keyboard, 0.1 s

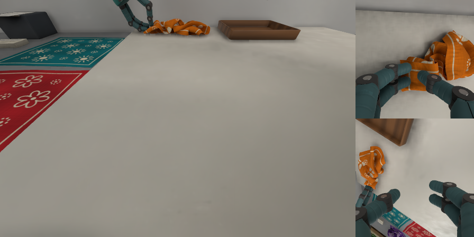R 175 -18 388, -42 87 24, 41 42 -81, 43, tips 0 -31 146, 12 30 147, -12 29 147. L -112 88 586, 53 81 26, 84 -47 -28, 9, tips 0 13 144, 12 -13 145, -12 -13 145. Base. Head 0 45. Camera 914, 0 71 71, 100 0 0

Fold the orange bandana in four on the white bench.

R> x1 L> a1 f1 z6 middle 0 -1 0
